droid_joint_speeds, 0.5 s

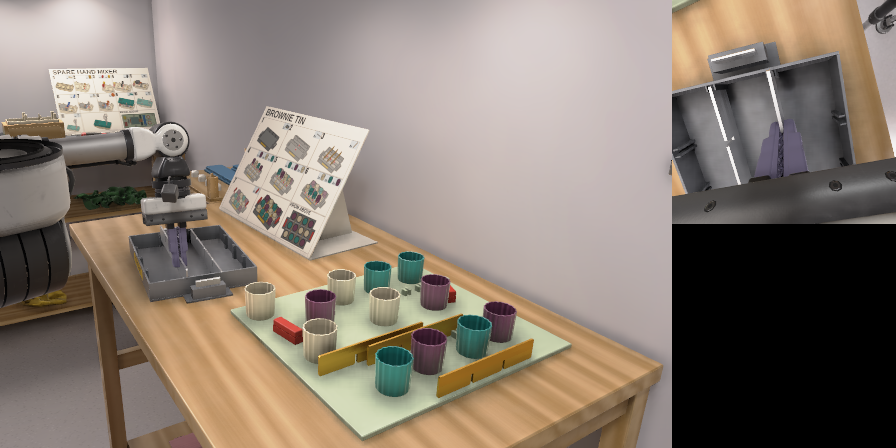R joints -106 92 88 105 75 93 97, 530 347 45, -3 -21 -98, -99 12 1, 2. Torso joints 578. Base. Camera 218 -647 467, 53 79 -32, 84 -55 3

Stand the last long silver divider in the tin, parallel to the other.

[-0.01, -0.03, 0.04, 0.02, 0.05, -0.04, 0.00, 1.00, 0.000, 0.000, 0.000, 0.000]
